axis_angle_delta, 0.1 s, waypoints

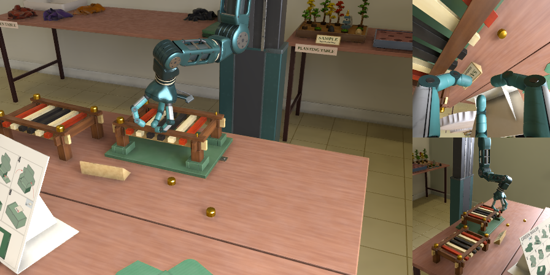R 365 -181 898, 35 -21 -91, 93 21 31, 38, tips 0 -27 137, 24 14 136, -24 14 136. Base. Camera 1345 387 1466, -82 -32 -47, -36 93 0

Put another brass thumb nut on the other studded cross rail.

position: 0.8 1.7 0.0; rotation: -0.13 0.37 0.92 27.5; gripper: 3.7; index: 0.0 0.0 0.0; middle: 0.0 0.0 0.0
base: 0.0 0.0 0.0
